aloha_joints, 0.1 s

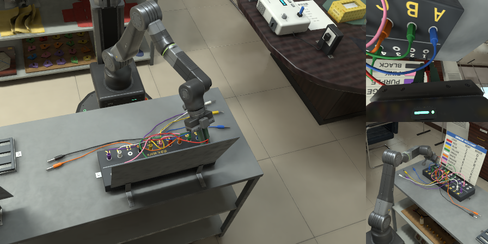R joints -24 36 64 -8 42 12, 729 211 109, 60 17 -78, -28 96 -1, 13. Torso joints 227. Base. Camera 1375 -250 1232, -54 29 -79, 33 94 12
[-0.427, 0.621, 1.121, -0.139, 0.733, 0.212, 0.12, 0.227, 0.000, 0.000, 0.000]

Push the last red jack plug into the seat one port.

[-0.421, 0.625, 1.115, -0.114, 0.744, 0.197, 0.00, 0.227, 0.000, 0.000, 0.000]
